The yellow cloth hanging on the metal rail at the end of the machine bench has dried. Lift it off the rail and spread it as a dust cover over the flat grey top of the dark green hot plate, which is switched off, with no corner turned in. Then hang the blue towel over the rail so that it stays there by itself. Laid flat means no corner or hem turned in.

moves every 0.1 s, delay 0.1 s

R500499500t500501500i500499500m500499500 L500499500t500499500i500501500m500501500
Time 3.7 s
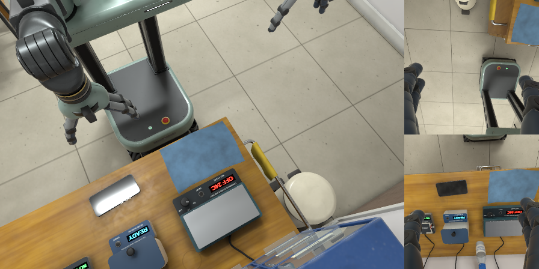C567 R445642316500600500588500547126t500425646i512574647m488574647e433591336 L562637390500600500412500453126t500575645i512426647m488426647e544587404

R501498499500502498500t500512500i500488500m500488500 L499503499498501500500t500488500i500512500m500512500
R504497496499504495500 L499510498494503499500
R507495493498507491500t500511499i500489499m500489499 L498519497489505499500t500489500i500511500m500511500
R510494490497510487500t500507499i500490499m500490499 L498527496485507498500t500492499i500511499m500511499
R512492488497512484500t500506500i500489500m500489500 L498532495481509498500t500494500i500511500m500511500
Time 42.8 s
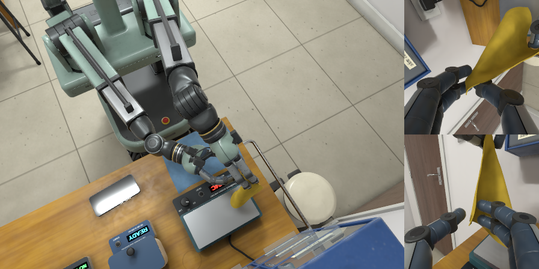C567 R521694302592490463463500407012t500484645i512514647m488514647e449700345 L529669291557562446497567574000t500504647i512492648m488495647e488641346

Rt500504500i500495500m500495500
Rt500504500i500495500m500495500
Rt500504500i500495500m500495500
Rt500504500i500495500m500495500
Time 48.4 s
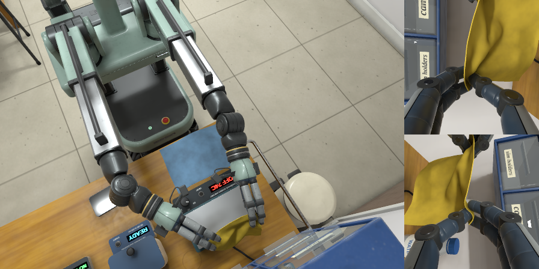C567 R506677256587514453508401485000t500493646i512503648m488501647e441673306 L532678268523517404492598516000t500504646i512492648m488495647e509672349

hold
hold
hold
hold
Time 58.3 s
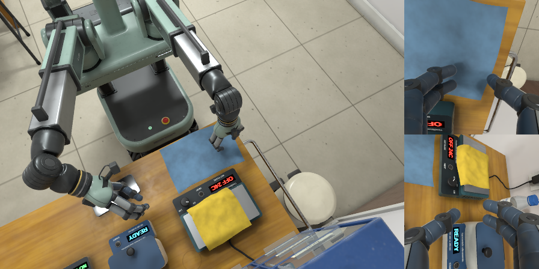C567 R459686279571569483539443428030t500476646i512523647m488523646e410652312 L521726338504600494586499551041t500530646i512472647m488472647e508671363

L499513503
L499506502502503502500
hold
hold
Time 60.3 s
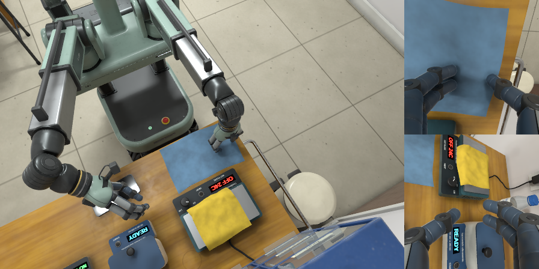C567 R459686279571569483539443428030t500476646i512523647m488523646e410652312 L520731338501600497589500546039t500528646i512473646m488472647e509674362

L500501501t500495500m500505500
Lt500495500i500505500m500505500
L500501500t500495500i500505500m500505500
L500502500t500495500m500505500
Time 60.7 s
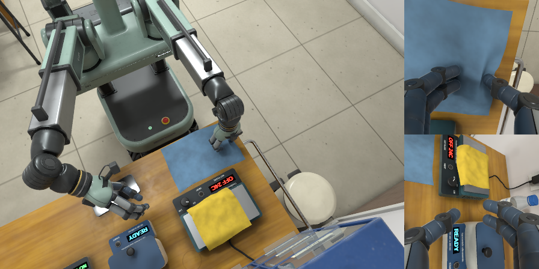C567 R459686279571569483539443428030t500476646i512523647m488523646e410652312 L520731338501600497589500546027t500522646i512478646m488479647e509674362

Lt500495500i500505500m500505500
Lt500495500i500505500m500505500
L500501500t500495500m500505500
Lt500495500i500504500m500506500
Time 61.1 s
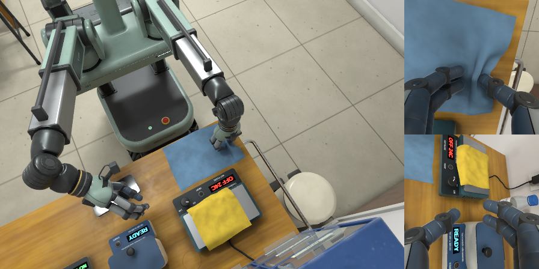C567 R459686279571569483539443428030t500476646i512523647m488523646e410652312 L520731338501600497589500546016t500517645i512483646m488484647e509675362

Lt500495500i500504500m500506500
L500502500t500496500i500504500m500506499
Lt500496500i500504500m500506499
L500501500t500496501i500504501m500505500
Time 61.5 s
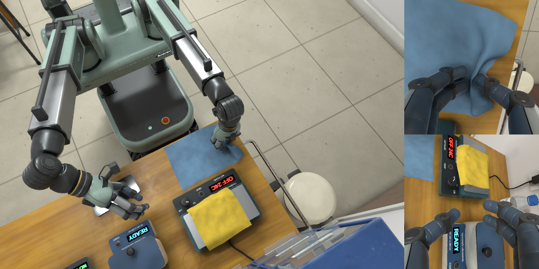C567 R459686279571569483539443428030t500476646i512523647m488523646e410652312 L520731338501600497589500546006t500512645i512488646m488490646e509675362

Lt500496500i500504500m500505500
L500502500t500496500i500504500m500504500
L500502500t500495500i500505500m500505500
Li500505500m500505500
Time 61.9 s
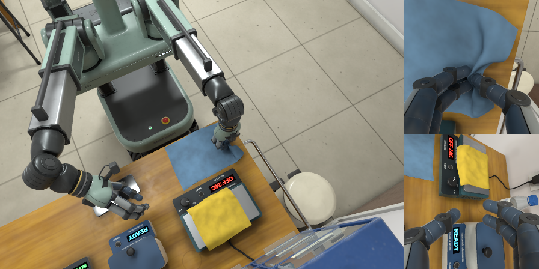C567 R459686279571569483539443428030t500476646i512523647m488523646e410652312 L521731338501600497589500546000t500508645i512492646m488494647e509675362

Lt500501500i500505500m500506500
Li500506500
L500502500i500506500m500503499
Lt500494498i500503498m500505497
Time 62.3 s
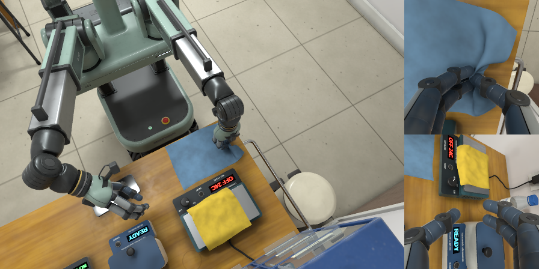C567 R459686279571569483539443428030t500476646i512523647m488523646e410652312 L520730338501600497589500546000t500510646i512496647m488497648e509674362

L501501500t500489496i500505497m500508496
Lt500484493i500508495m500511494
L500501500m500512494
hold
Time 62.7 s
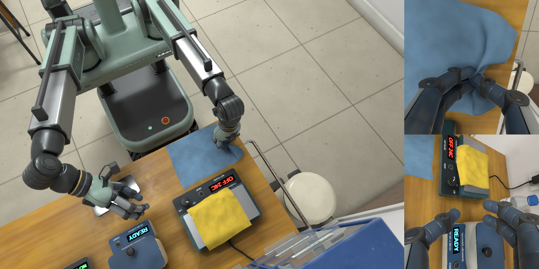C567 R459686279571569483539443428030t500476646i512523647m488523646e410652312 L521731338501600497589500546000t500508646i512496646m488497647e509674362

hold
L501489501498500499500
L503478502495500497500
L505461503492500495500
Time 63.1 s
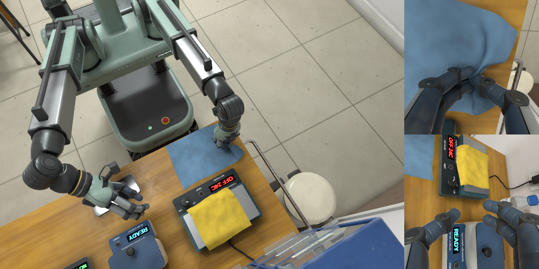C567 R459686279571569483539443428030t500476646i512523647m488523646e410652312 L521728338502600495589500546000t500507645i512496646m488497647e508672363

L506450504489500494500
L508442504488500494500
L509438504487500494500
L513438501487500494500
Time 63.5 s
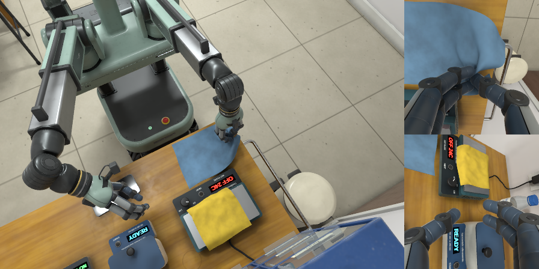C567 R459686279571569483539443428030t500476646i512523647m488523646e410652312 L523711339509598482589500546000t500507645i512496646m488497647e507659371

L518440498487500493500
L525443494488500493500
L530447489488500493500
L536451485489499494500
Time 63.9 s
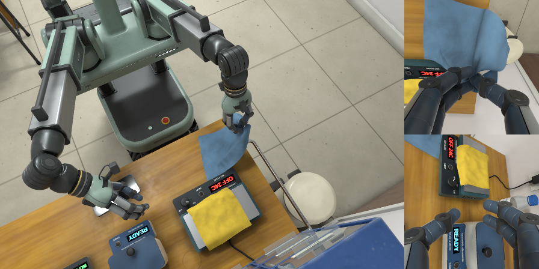C567 R459686279571569483539443428030t500476646i512523647m488523646e410652312 L531692337516594469589500546000t500507645i512496646m488497647e510645376

L542457482490499495500
L546465479492499496500
L550474477494500497500
L548484476496500498500
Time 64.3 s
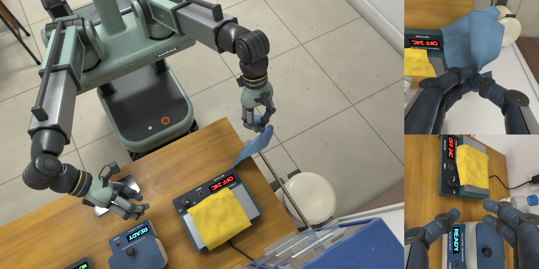C567 R459686279571569483539443428030t500476646i512523647m488523646e410652312 L545679331521589460588500547000t500507645i512496646m488497647e520636373

L546492477
L537497481
L528499485
L516499491
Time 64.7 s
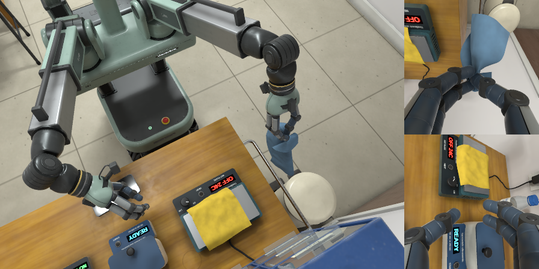C567 R459686279571569483539443428030t500476646i512523647m488523646e410652312 L559677324522588459588500547000t500507645i512496646m488497647e532634367

L508499496
hold
hold
hold
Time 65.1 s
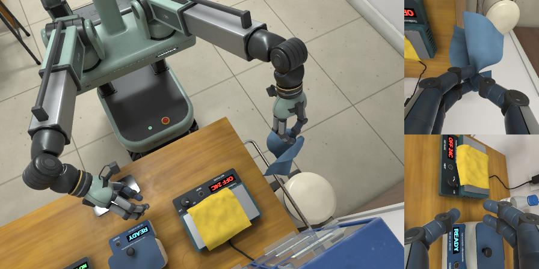C567 R459686279571569483539443428030t500476646i512523647m488523646e410652312 L561677323522588459588500547000t500507645i512496646m488497647e534634366

hold
hold
L498510500
L497523499501500500500
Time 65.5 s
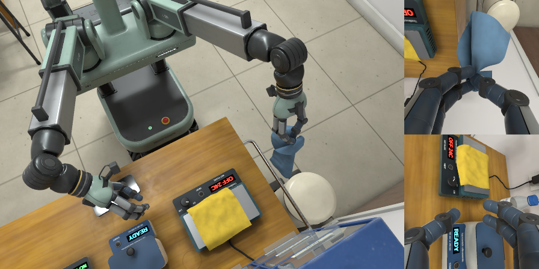C567 R459686279571569483539443428030t500476646i512523647m488523646e410652312 L561678323522588458588500547000t500507645i512496646m488497647e534635366

L493537496
L489544494
L482546491499500500500
L477547489497500499500
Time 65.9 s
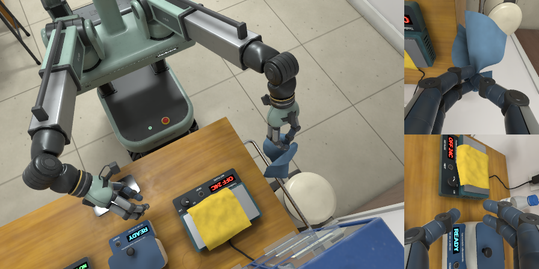C567 R459686279571569483539443428030t500476646i512523647m488523646e410652312 L558691321522589459588500547000t500507645i512496646m488497647e531646365

L478547490495501499500
L484549493495502501500
L492551497495503504500
L498554500496504506500
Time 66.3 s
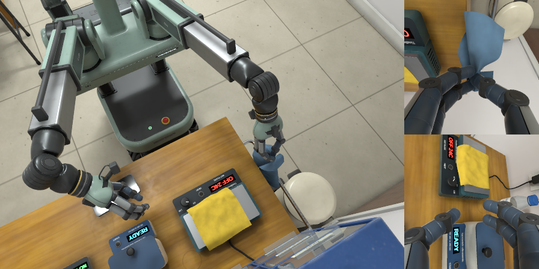C567 R459686279571569483539443428030t500476646i512523647m488523646e410652312 L552708318521587454589503545000t500507645i512496646m488497647e526662366

L503555502496504507500
L505555503496504507500
L510552506496505507500
L515547509496505507500
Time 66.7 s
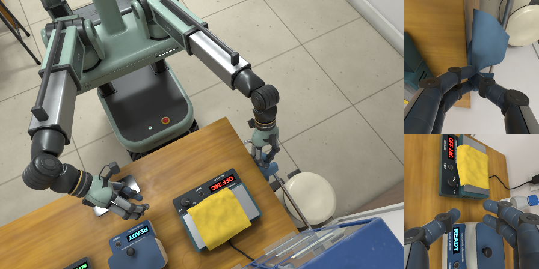C567 R459686279571569483539443428030t500476646i512523647m488523646e410652312 L553726318511586450591512541000t500507645i512496646m488497647e531678369

L526539515496505508500
L535533519495505508500
L541530522496505508500
L541531522496505508500
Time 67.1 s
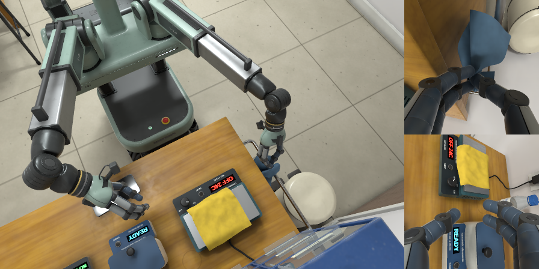C567 R459686279571569483539443428030t500476646i512523647m488523646e410652312 L562739324501584445591522535000t500507645i512496646m488497647e545689375

L539534521496505507500
L535538519496505507500
L529540516496504507500
L522541512497504506500
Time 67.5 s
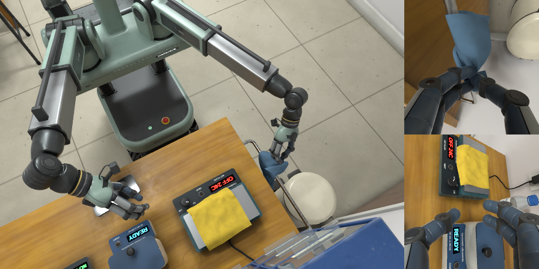C567 R459686279571569483539443428030t500476646i512523647m488523646e410652312 L574751330491581442591531528000t500507645i512496646m488497647e561701382

L512541507497503505500
L503540502498503504500
L496539498498502504500
L492538496498502503500
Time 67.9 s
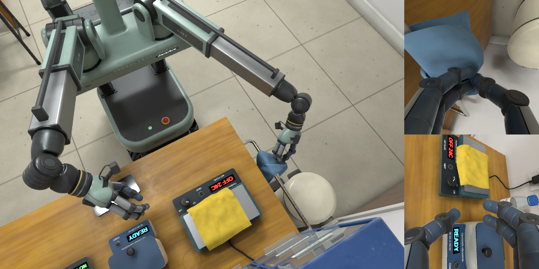C567 R459686279571569483539443428030t500476646i512523647m488523646e410652312 L577764331484578440590537524000t500507645i512496646m488497647e567714383

L491534495499502503500
L492527496
L495517497499501501500
hold
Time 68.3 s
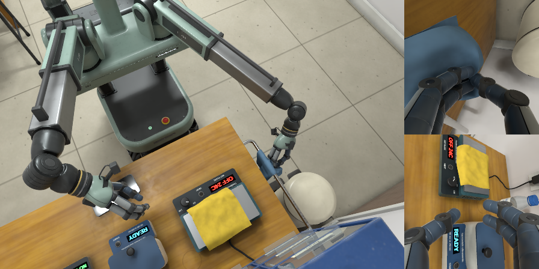C567 R459686279571569483539443428030t500476646i512523647m488523646e410652312 L574774330481577439589539522000t500507645i512496646m488497647e566723382

hold
hold
hold
hold
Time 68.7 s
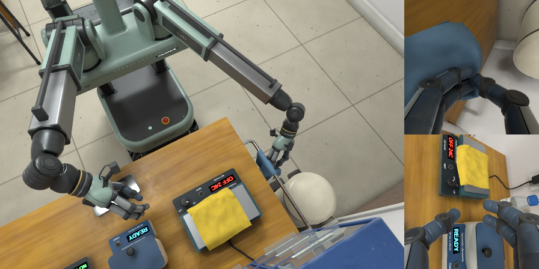C567 R459686279571569483539443428030t500476646i512523647m488523646e410652312 L574775330481577439589540521000t500507645i512496646m488497647e566724382

hold
L501499501t500487494i500508496m500510495
L503499502t500499498i500497499m500498499
L504499503t500519501i500478501m500478501
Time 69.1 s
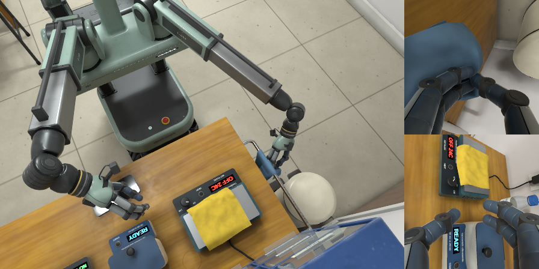C567 R459686279571569483539443428030t500476646i512523647m488523646e410652312 L574775330481577439589540521000t500507645i512495646m488497647e567724383

L505499503t500530500i500467500m500473500
L506497504t500531500i500469500m500467499
L509495506t500519499i500481499m500479499
L515490511
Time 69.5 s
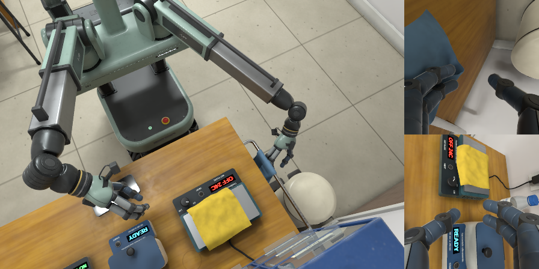C567 R459686279571569483539443428030t500476646i512523647m488523646e410652312 L576775331481577439589540521055t500537645i512464647m488466647e568724384

L520484515t500502500
L523477519i500499500
L522471520
L519459521
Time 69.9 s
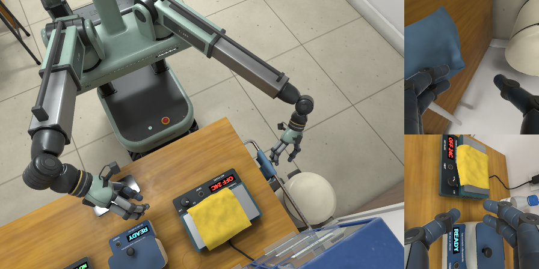C567 R459686279571569483539443428030t500476646i512523647m488523646e410652312 L583768336481577439589540521060t500539645i512462646m488462646e574718388

L515449521
L512444520
L509445519
L507454515
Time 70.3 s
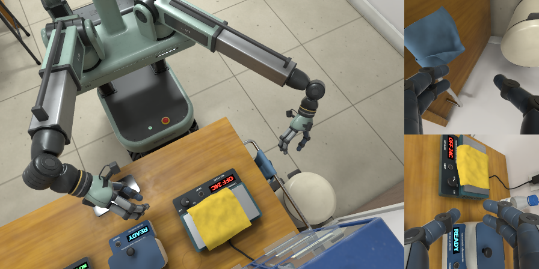C567 R459686279571569483539443428030t500476646i512523647m488523646e410652312 L588752343481577439589540522060t500539645i512462646m488462646e578704394

L505465511
L503479507
L502489504
hold
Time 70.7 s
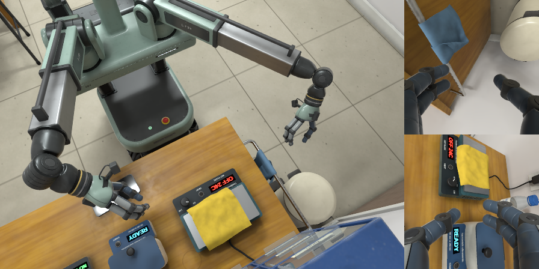C567 R459686279571569483539443428030t500476646i512523647m488523646e410652312 L589743346481577439589540522060t500539645i512462646m488462646e579696397

hold
hold
hold
hold
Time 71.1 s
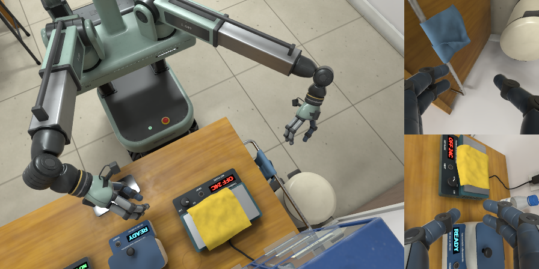C567 R459686279571569483539443428030t500476646i512523647m488523646e410652312 L589742346481577439589540521060t500539645i512462646m488462646e579696397

hold
hold
hold
hold
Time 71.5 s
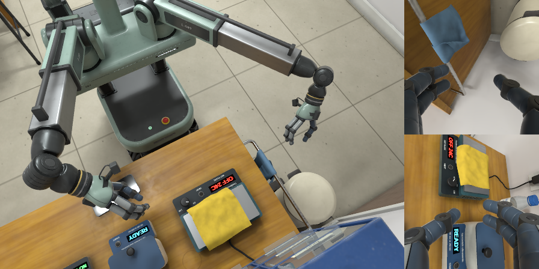C567 R459686279571569483539443428030t500476646i512523647m488523646e410652312 L589743346481577439589540521060t500539645i512462646m488462646e579696397

hold
hold
hold
hold
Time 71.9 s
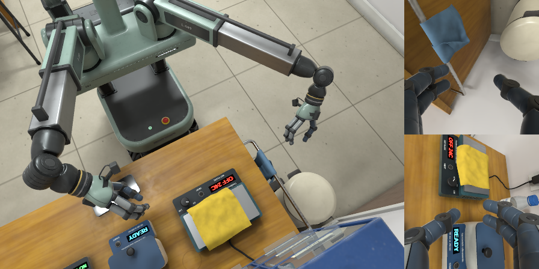C567 R459686279571569483539443428030t500476646i512523647m488523646e410652312 L589743346481577439589540521060t500539645i512462646m488462646e579696397

hold
hold
hold
hold
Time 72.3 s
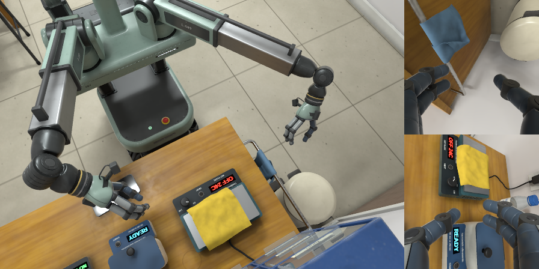C567 R459686279571569483539443428030t500476646i512523647m488523646e410652312 L589743346481577439589540521060t500539645i512462646m488462646e579696397

done
